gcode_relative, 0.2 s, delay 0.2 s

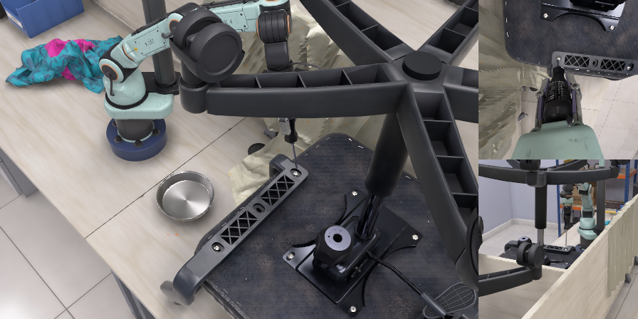R 290 388 1147, 14 19 -97, 93 -37 6, 29. Camera 910 288 1828, -61 1 -79, 1 100 0

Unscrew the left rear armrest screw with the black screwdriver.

G91 G1 X2.5 Y2.3 Z-3.6 A-1.3 B1.0 C0.1 S19.8
